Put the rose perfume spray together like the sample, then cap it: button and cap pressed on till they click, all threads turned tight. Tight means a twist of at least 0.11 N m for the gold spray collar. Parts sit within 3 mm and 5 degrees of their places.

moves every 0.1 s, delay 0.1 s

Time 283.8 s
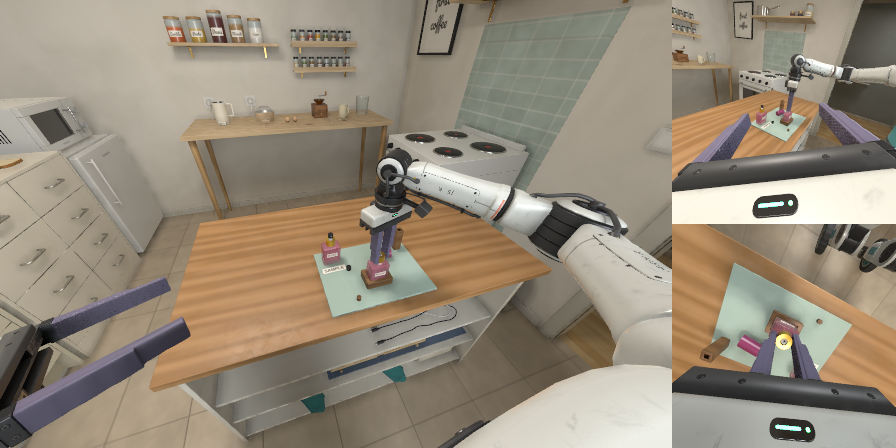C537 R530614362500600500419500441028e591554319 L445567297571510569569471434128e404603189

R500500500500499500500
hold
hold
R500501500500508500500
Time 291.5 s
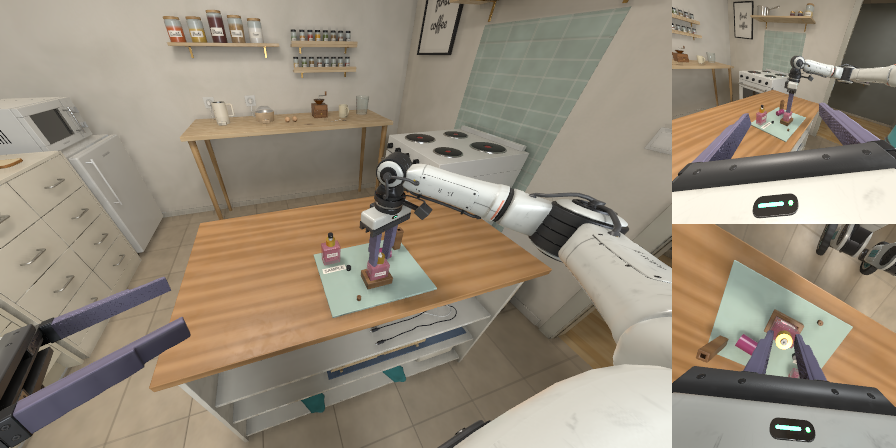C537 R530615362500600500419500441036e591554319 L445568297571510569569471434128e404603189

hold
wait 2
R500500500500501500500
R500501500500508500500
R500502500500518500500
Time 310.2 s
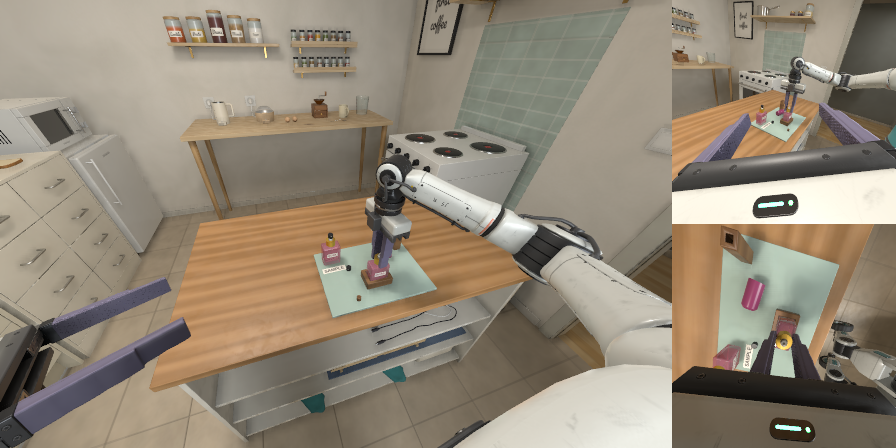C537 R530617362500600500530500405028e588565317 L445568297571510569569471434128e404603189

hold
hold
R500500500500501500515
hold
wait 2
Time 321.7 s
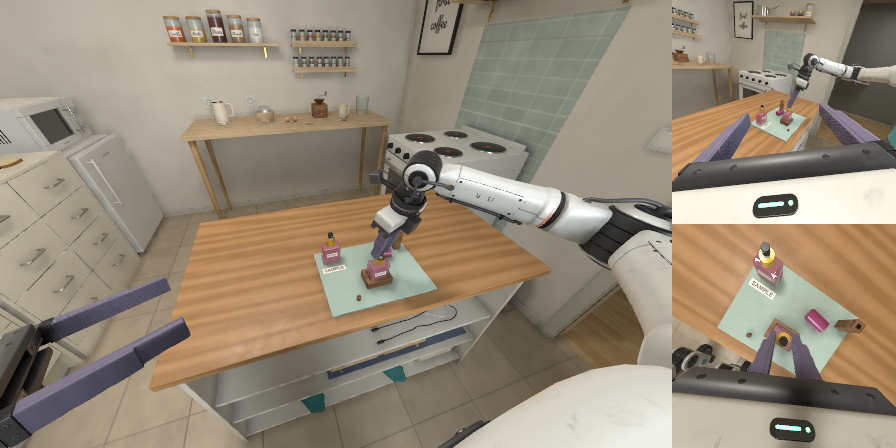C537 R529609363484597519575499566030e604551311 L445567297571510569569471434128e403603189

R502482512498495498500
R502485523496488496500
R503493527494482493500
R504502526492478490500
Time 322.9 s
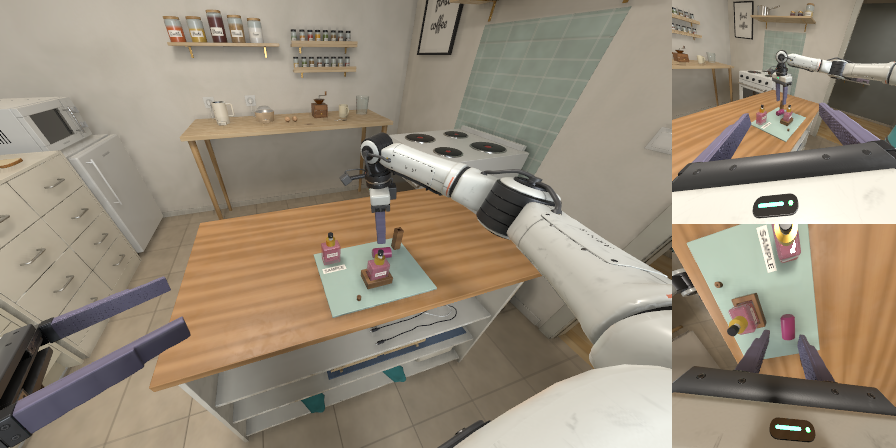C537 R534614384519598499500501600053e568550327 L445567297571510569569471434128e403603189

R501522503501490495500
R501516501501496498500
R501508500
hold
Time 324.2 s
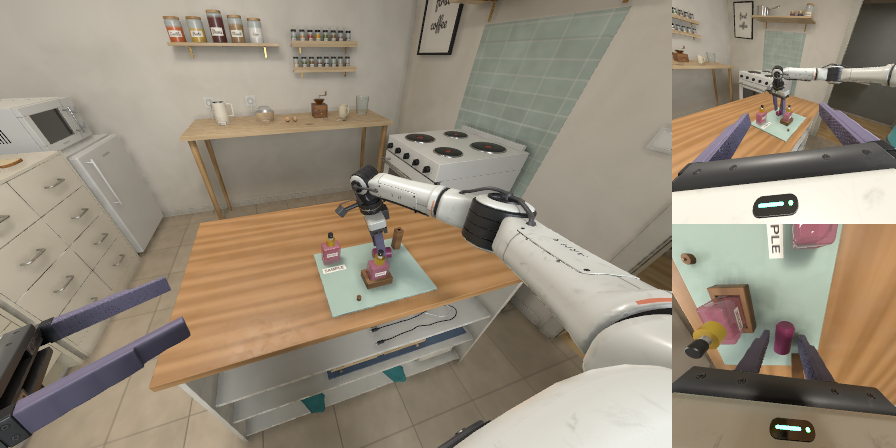C537 R536630386526597503488500599053e566555326 L445567297571510569569471434128e403603189

R502511501
R501506499
R500503500
hold
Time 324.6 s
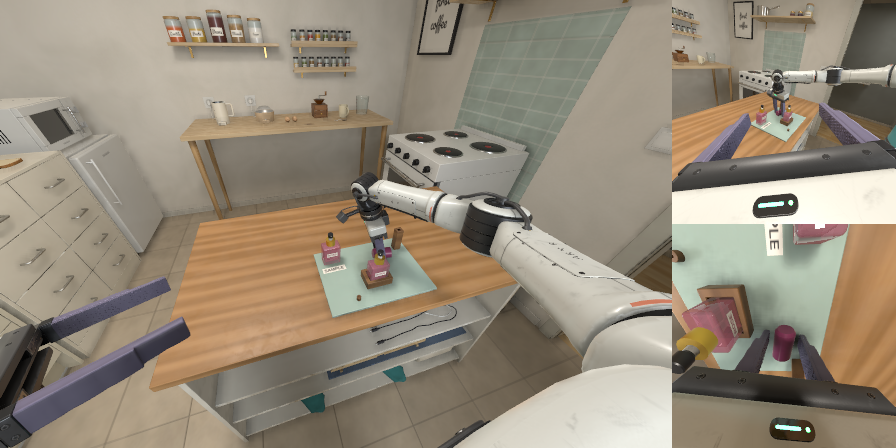C537 R537635386526597503488500599053e565558326 L445567297571510569569471434128e403603189

hold
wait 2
R500499500500500501460
R500499500500500501460
R500500500500500500460
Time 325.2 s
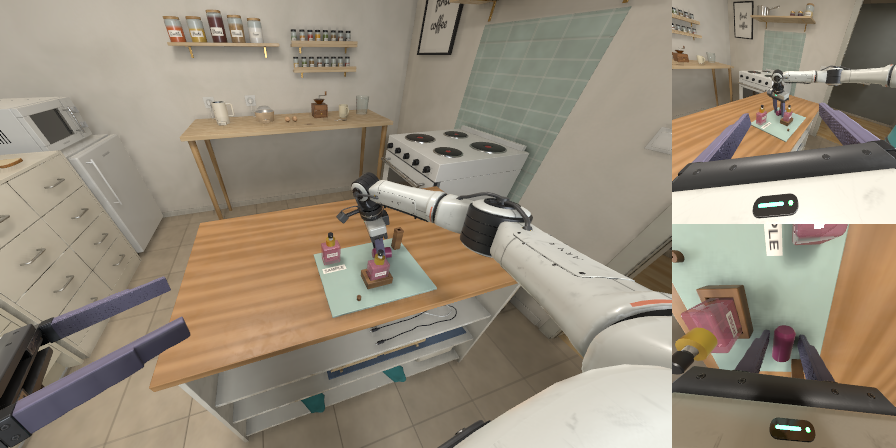C537 R537634386525597503488500599053e566558326 L445567297571510569569471434128e403603189

hold
R500500500500500500465
hold
hold
Re499508498
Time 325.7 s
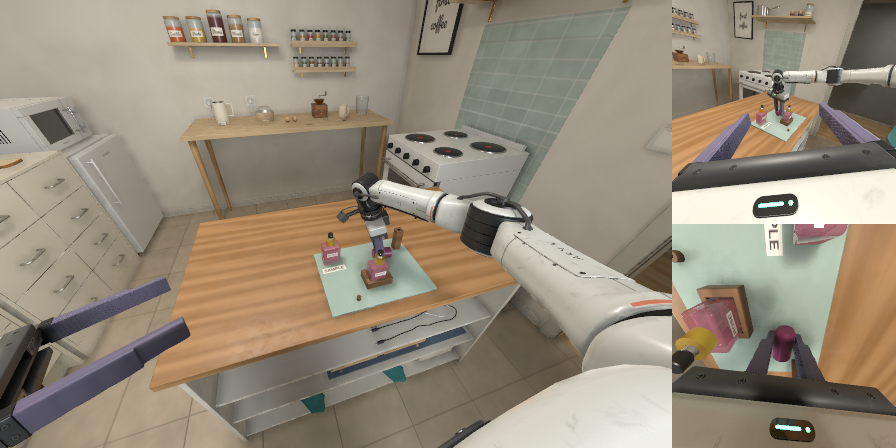C537 R537635386525597503488500599035e566558326 L445567297571510569569471434128e403603189

Re499514496
Re498515496
Re497514496
Re495514496
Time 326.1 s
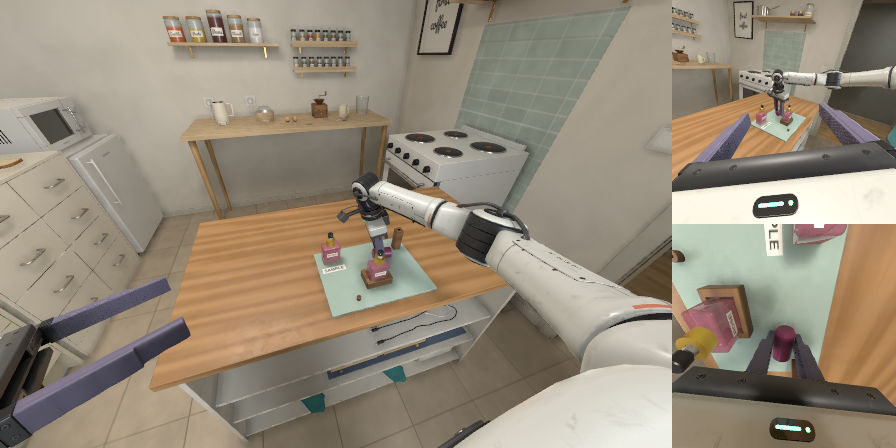C537 R536634386525597503488500599035e565562325 L445567297571510569569471434128e403603189

Re495514495
Re495514495
R500496500
R500489500
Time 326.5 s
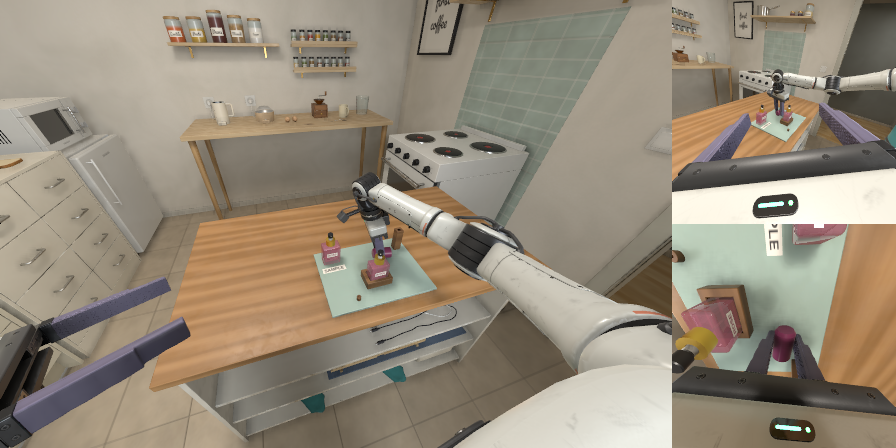C537 R537634386525597503488500599035e563569322 L445568297571510569569471434128e403603189

R499478500500502504500
R497469498499506510500
R494464496499512521500
R490463494500518532500
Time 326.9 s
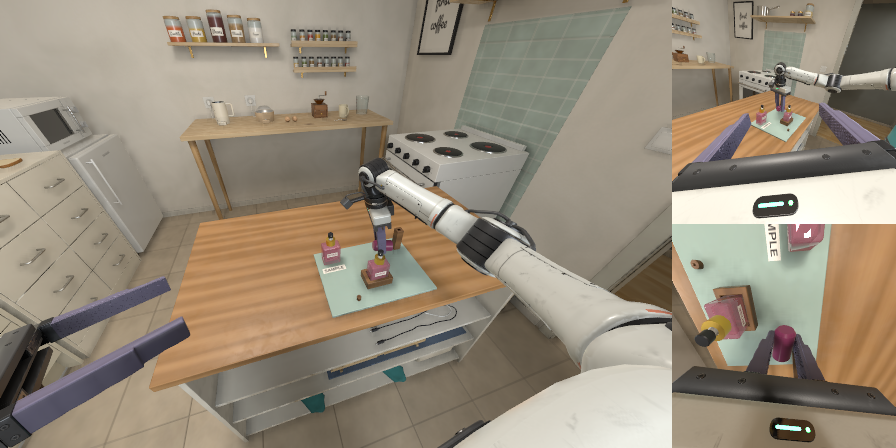C537 R535624385515599501494499600035e567566323 L445567297571510569569471434128e403603189

R489464494503522538500
R490466494505523539500
R492471493508521536500
R493476492509517530500e558507458
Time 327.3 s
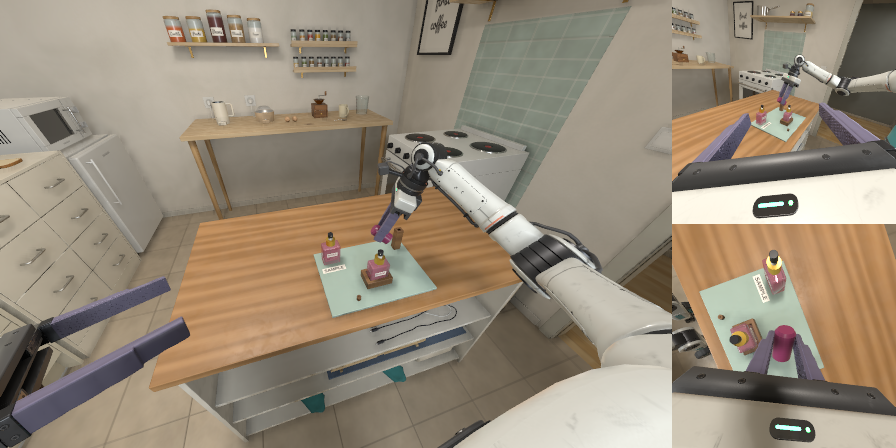C537 R531609383463592512527499596035e588570315 L445567297571510569569471433128e403603189

R494480491509515526500e553498457
R495484491509514524500
R496488490510512520500
R496490489510511518500e525507460
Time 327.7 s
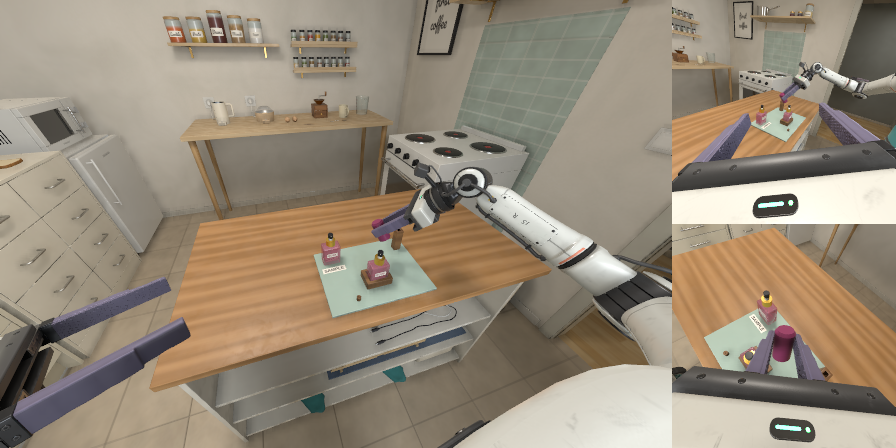C537 R529601379437569535548499588035e610572297 L445568297571510569569471433128e404603189

R497491487510511517500e515520457
R498491484512512518500e507532449
R500489480515513518500e498540440
R502491478513512515500e487542441
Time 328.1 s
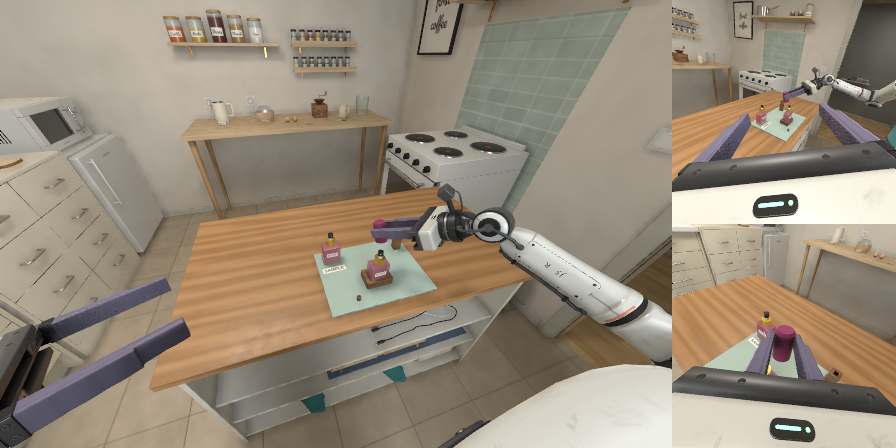C537 R528596372430543557563500578035e618579277 L445568297571510569569471433128e404603189

R502494478509508511500e483534450
R501501484505504506500e488519467
R500508491502502502500e495508482
R499509496e499502493
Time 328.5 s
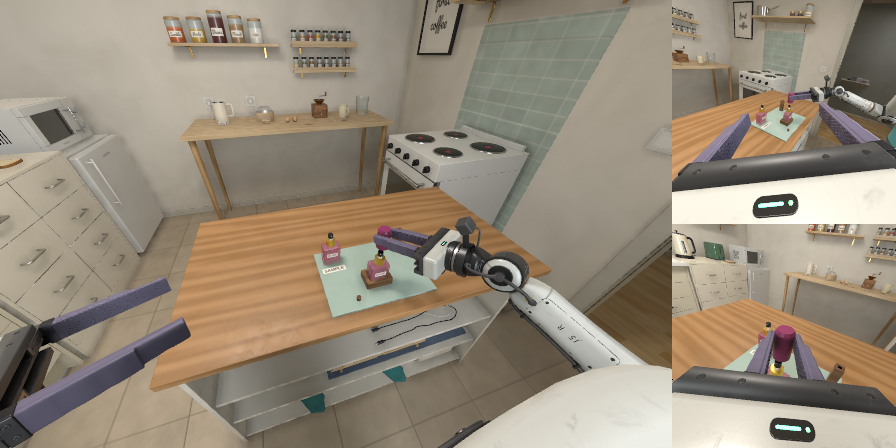C537 R529595364432526569571500570035e613593256 L445568297571510569569471433128e404603189

R499507498500500500500
hold
R500502500
hold
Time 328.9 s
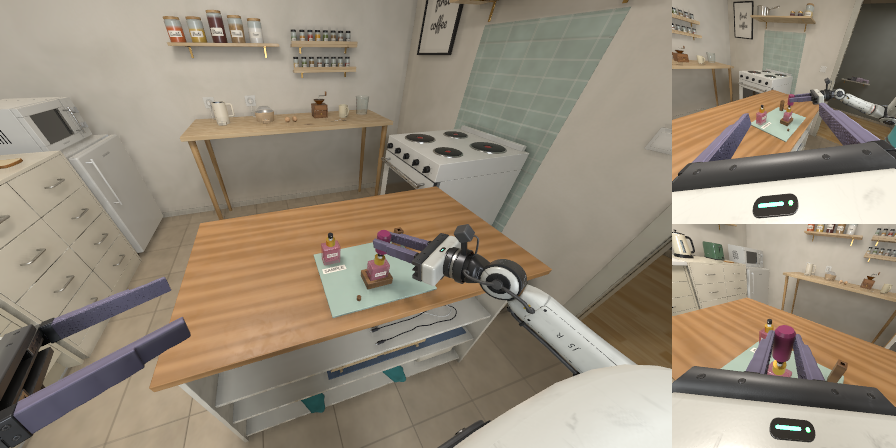C537 R528597364432525569572500570035e612594254 L445568297571510569569471434128e404603189

hold
hold
R499505501
R499511501
R499514501
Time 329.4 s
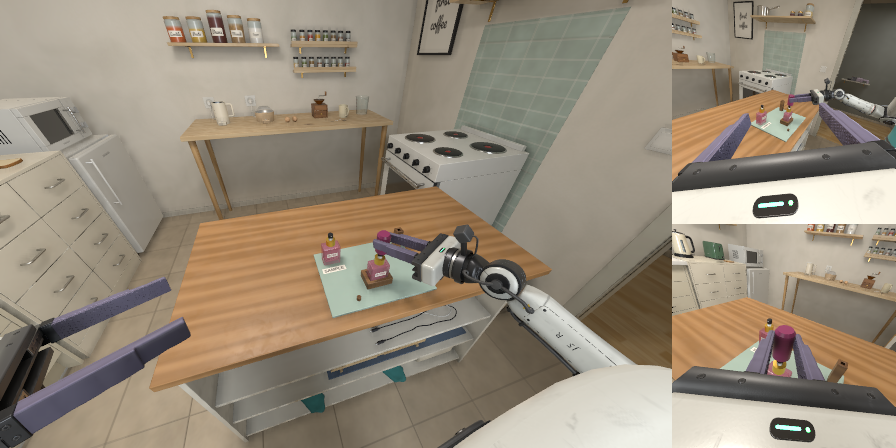C537 R528598364432526569571500570035e612594254 L445568297571510569569471434128e404603189

R500514500
R500510500
R500508500
R500507500
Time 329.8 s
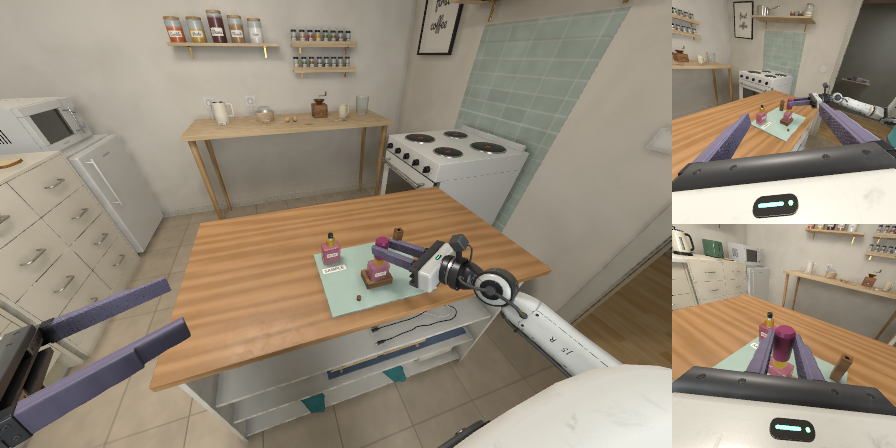C537 R528603364432525569571500570035e612594253 L445568297571510569569471434128e404603189

R500506500
hold
hold
hold
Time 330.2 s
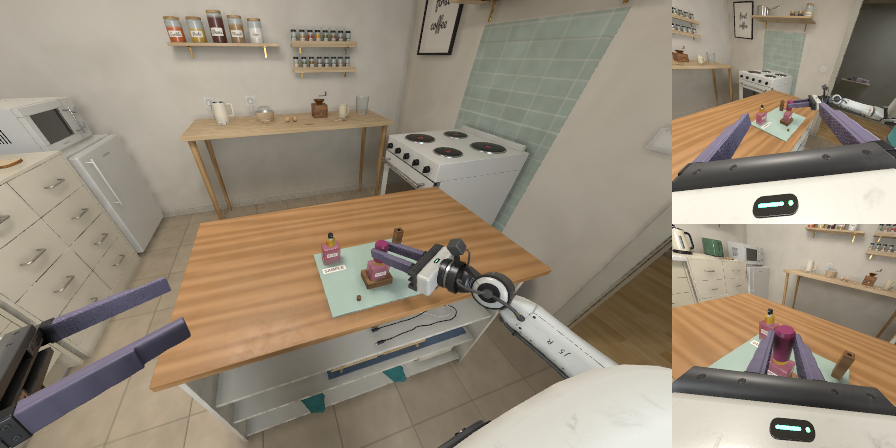C537 R528606364432525569571500570035e612594253 L445568297571510569569471434128e404603189

R500504500
R500508500
R500509500
R501508500
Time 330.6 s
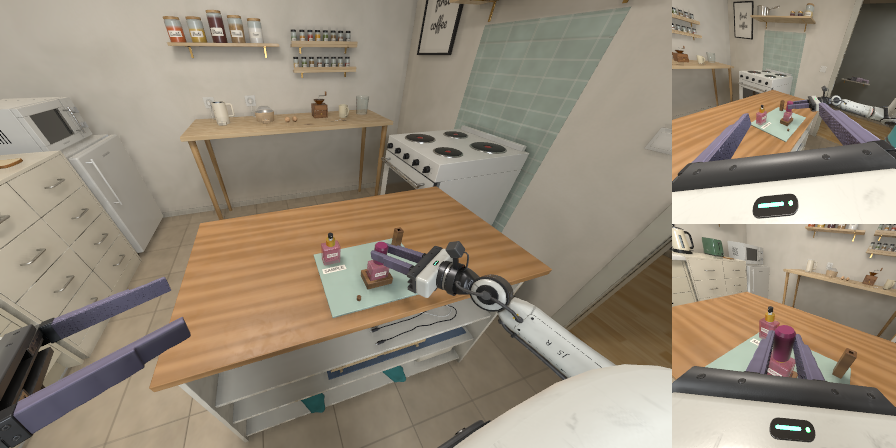C537 R528608364432525569572500570035e612594253 L445568297571510569569471434128e404603189

hold
R500502500
hold
hold
R500501500500500500519
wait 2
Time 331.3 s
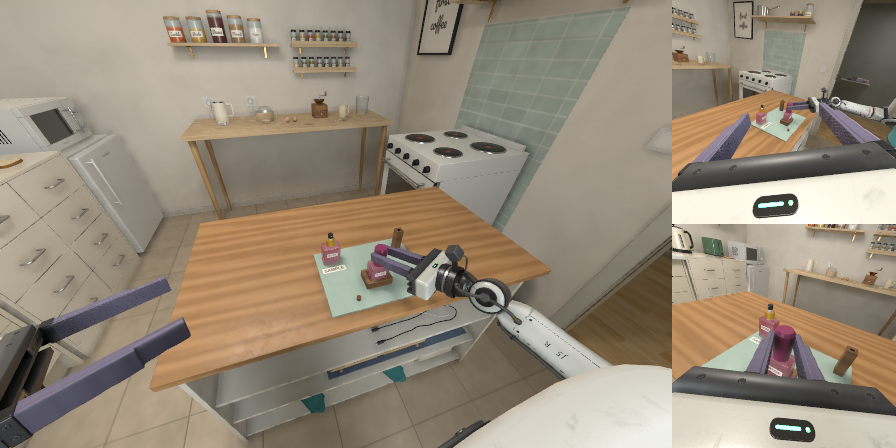C537 R528609364432525569572500570035e612594253 L445568297571510569569471434128e404603189

hold
hold
hold
R500499500500500499500
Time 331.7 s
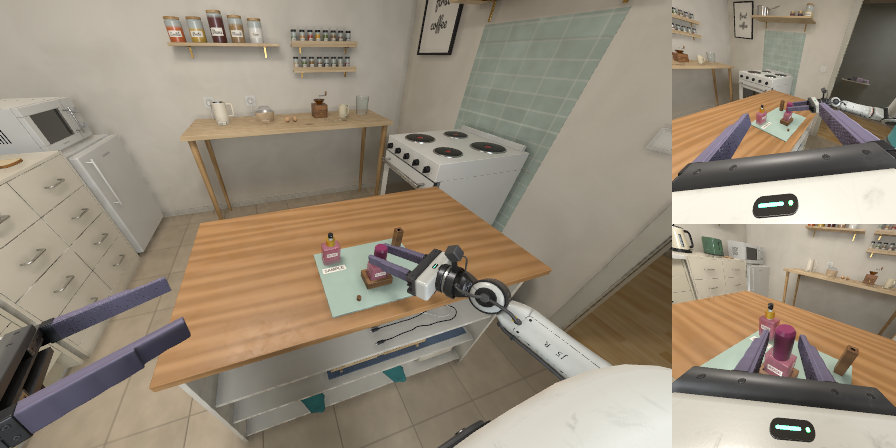C537 R528610364432525569571500570054e612594253 L445568297571510569569471434128e404603189

R500499500498500498500
R499500500496500497500
R499501500495500495500
R500501500493500493500
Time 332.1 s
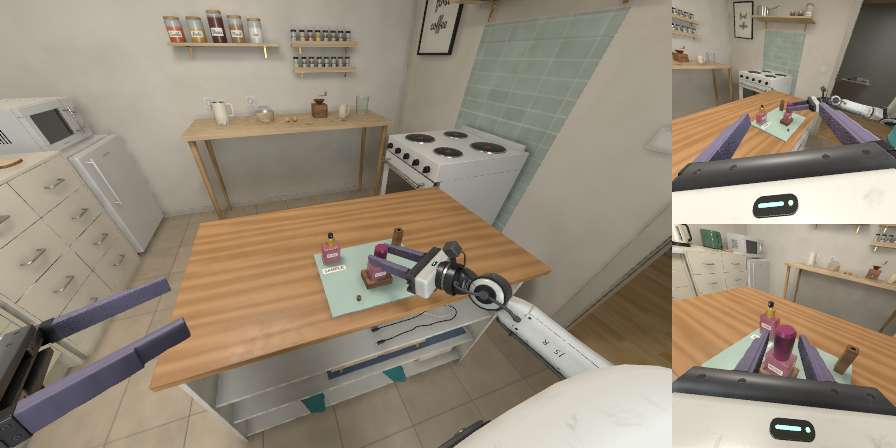C537 R528610364433531568571500570054e611595253 L445568297571510569569471434128e404603189

R501501500491500491500
R500501500490500490500
R500502500489500490500
R500502500488500490500
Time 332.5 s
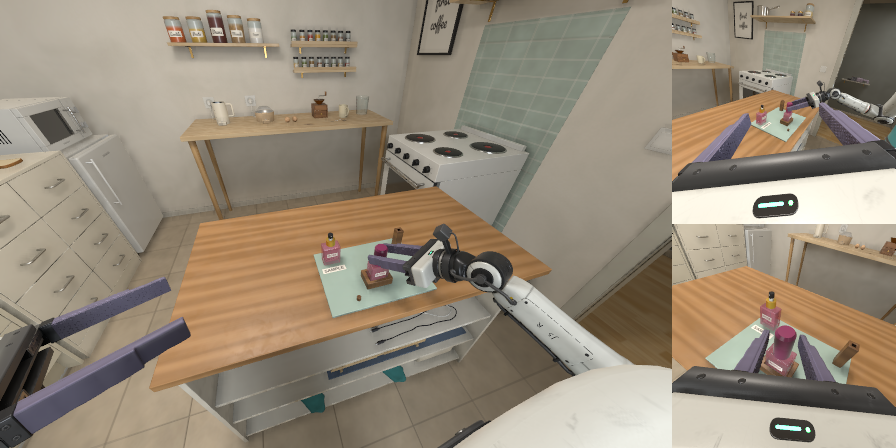C537 R528610364439548563571500570054e610595259 L445568297571510569569471434128e404603189

R501501500489500489500
R501501500490500490500
R500501499492500492500
R500500499494500494500
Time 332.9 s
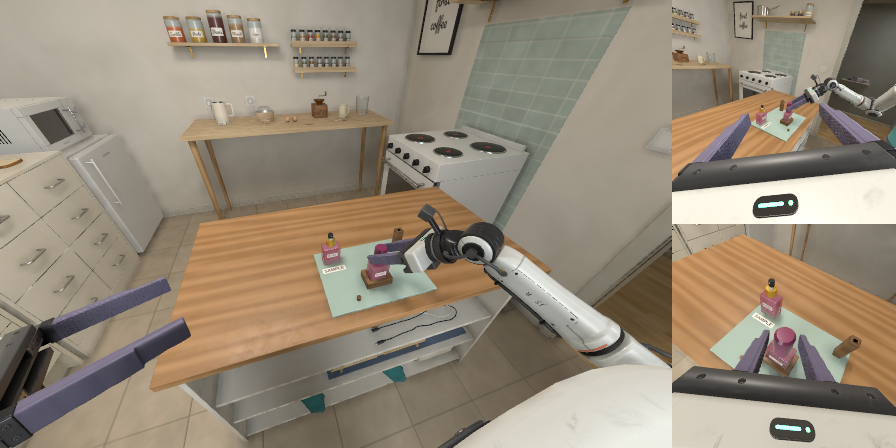C537 R528611364448567553572500570054e611589275 L445568297571510569569471434128e404603189

R501500500496500496500
R501500500497500498500
hold
hold
